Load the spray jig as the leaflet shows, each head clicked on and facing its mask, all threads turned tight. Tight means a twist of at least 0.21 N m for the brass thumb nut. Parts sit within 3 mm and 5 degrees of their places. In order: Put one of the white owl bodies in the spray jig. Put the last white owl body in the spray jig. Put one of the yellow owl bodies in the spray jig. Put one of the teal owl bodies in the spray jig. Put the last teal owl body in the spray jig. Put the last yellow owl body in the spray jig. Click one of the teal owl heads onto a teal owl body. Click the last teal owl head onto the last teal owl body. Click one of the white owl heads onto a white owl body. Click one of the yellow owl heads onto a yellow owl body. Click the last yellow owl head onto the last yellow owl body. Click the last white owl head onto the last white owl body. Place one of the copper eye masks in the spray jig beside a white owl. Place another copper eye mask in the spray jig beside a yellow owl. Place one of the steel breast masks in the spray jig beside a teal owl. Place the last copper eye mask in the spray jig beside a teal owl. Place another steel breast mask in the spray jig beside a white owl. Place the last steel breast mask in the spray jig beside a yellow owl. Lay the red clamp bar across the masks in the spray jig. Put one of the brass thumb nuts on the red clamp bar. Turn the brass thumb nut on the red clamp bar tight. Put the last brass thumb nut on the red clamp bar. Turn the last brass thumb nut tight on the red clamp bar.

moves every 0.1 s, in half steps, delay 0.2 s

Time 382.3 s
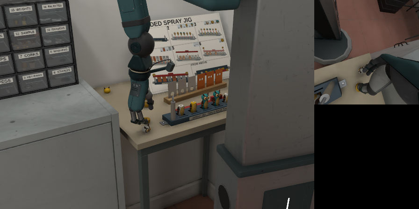C525 R488621500527582551439555443034t515522624i524571625m506572626e480475497

R499510497487590544500
R501510498483588547500
R503510499481586548500
R505510498479578548500
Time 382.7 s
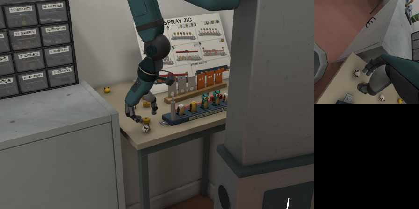C525 R487623499526593526404528495034t515522624i524571625m506571625e481481500

R505510498479564541500
R504506500488538527500
R502504501495514511500
hold
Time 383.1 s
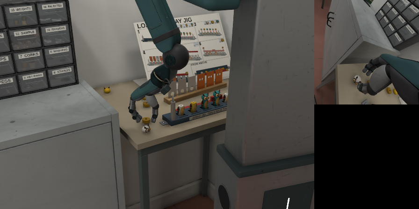C525 R487625497503600503409502542034t515522624i524571625m506571625e483491503

hold
R501514498
R501530498501498498500
R501536498
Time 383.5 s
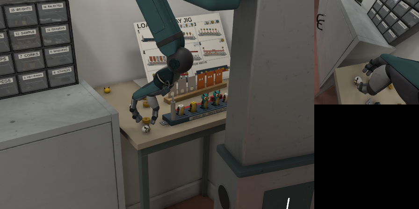C525 R487626497501600503411500545034t515522624i524571625m506571625e484492503

R500530500
R500516500
hold
hold
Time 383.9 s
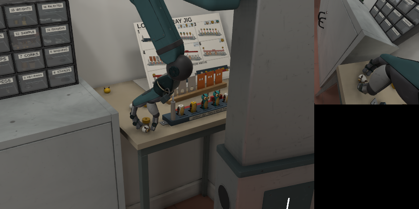C525 R487632497502600503410501544034t515522624i524571625m506571625e484498503

Rt500504500i500497500m500495500
hold
R500500500i500497500m500495500
Rt500503500i500497500m500495500
Ri500497500m500495500
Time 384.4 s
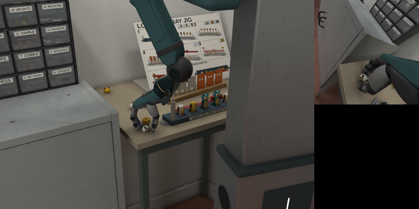C525 R487633497502600503410501544027t515525624i524568625m506567625e484498503

Rt500503500i500496500m500495500
Rt500503500m500495500
Rt500498501i500496501m500501500
Rt500498500i500496500
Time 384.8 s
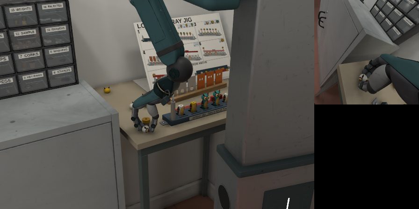C525 R487633497502600503410500544022t515527624i524565625m506563626e484498503

Ri500495500m500501499
Rt500504499i500499499m500497499
Rt500508499i500499499m500496499
Rt500507499
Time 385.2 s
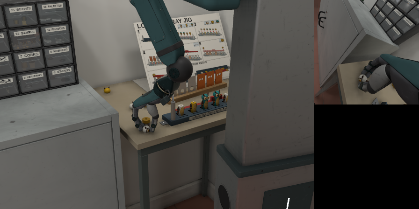C525 R487632497502600503410500544022t515525624i524561626m506564625e484498503

hold
Ri499497499m500497499
Rt501506499
hold
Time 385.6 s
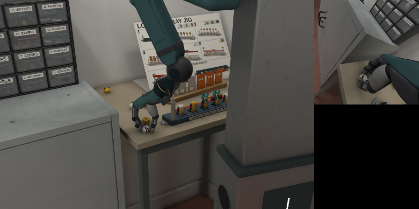C525 R487633497502600503410501544019t515527624i524562625m506562625e484498503

hold
Rt501509498i499496499m500495498
Rt501513497i499494499m500494498
hold
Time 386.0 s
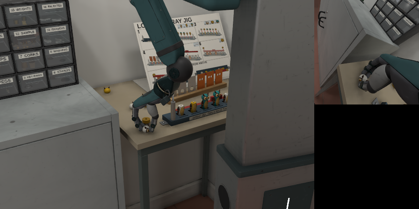C525 R487633497502600503410500544019t515528624i524562625m506562625e484498503

R502498501m500493497
R506484505500502500500i499494498
R517464512500506500500
R533444524500512500500
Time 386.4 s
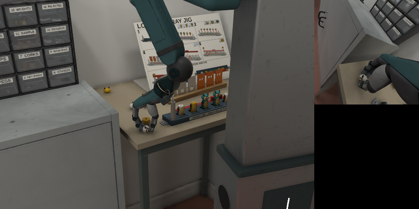C525 R488632497502600503410500544018t515528624i524561626m507561625e484498503

R546428534500520500500
R555420540500524500500t501515496i499493498m499493497
R557418543501526498500t501517495i499492498m499492497
R559422544501526498500t501518494i499491497m499491496
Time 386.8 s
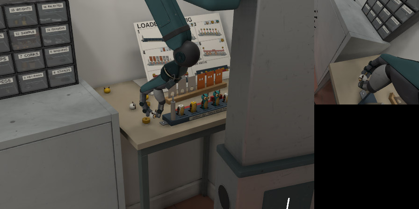C525 R496617503502600503417500555018t515528624i524561625m507561625e489485513

R559430544501528498500
R556460540500526500500
R553496539500524500500i498492497
R546540534501522498500
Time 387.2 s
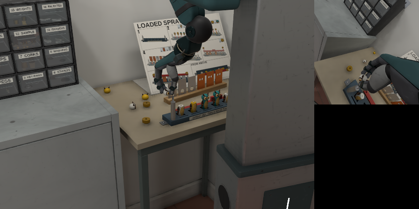C525 R508604512503600502428501570017t515529624i524561625m506561625e500474525

R541568531501520498500t501512497i499495498m500493497
R531566523500514500500t501513497i499494498
R521548516500510500500t502515496i499493498m500492497
R512524508t502517495i498492497m499491496
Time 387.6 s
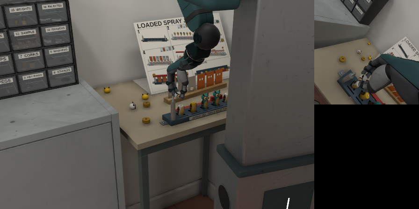C525 R516615518504600501439501579018t515528624i524561625m507561625e509485533

R505508502t501512497i499494498m499493497
R502500501500500500500
hold
R500500500t501513497
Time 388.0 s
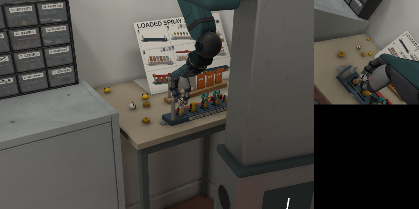C525 R517618519504600501441501580018t515528624i524561625m506561625e511488534

R497504501502500501500
R497508503503500503500
R497510501
R500510500
R500508500
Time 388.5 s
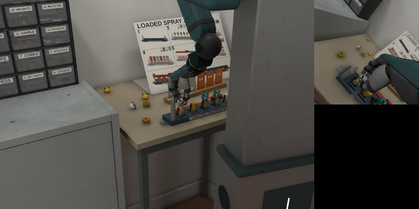C525 R517619519503600503441499581018t515528624i524561625m506561625e511490533

R500508500t501514496
R500508500t501516495i499493498m500492497
Rt501518495
Ri498492498m500491497
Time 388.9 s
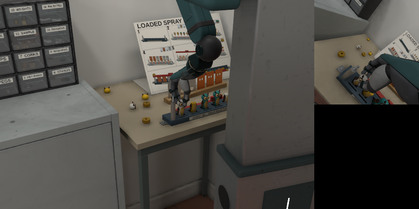C525 R516620519502600503441499581017t515528624i524561625m506561625e511491533

hold
hold
R500500500t501509498i499496499m500495498
R502496501t500501500i501500500m500500499
Rt500498500i501502500m500502500
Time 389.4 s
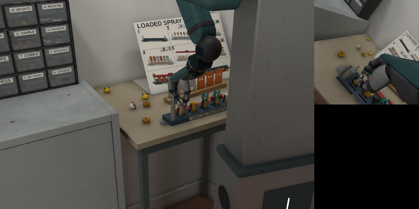C525 R516620519502600503441499581018t515528624i524561625m506561625e511491533

R500498500t500496500i500504500m500504500
Rt500493499i500510499m500510500
Rt500493500i500509500m500510500
Rt500497500m500507500
